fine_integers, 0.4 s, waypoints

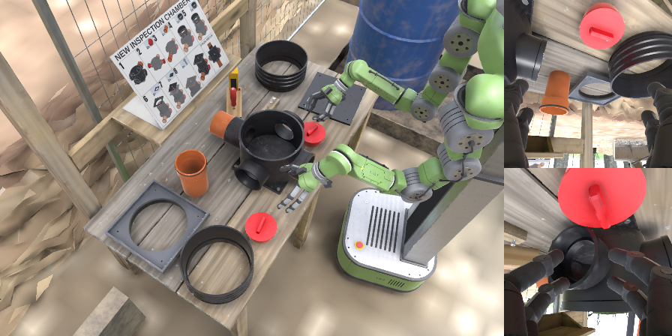R 510 -169 150, 52 50 -69, -69 72 0, 49, tips 18 -34 147, 18 31 146, -18 31 146, -18 -31 146. L 516 318 288, 60 12 -79, -20 98 0, 126, tips 18 74 147, 18 -74 147, -18 -74 147, -18 74 147. Base. Camera 421 1023 1474, 16 -53 -83, -95 -30 0
50989,-16939,15022,-8816,22006,3788,4873,1842,-3401,14655,1842,3072,14649,-1842,3078,14649,-1842,-3071,14648,51643,31822,28807,-2442,24717,853,12610,1842,7398,14658,1842,-7405,14655,-1842,-7406,14655,-1842,7404,14656,0,0,0

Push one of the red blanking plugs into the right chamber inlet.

49166,-16449,11744,-9810,21513,4209,4557,1842,-3101,14655,1842,3172,14649,-1842,3178,14649,-1842,-3170,14648,51667,31752,28875,-2439,24715,867,12610,1842,7402,14656,1842,-7410,14652,-1842,-7410,14652,-1842,7410,14652,0,0,0
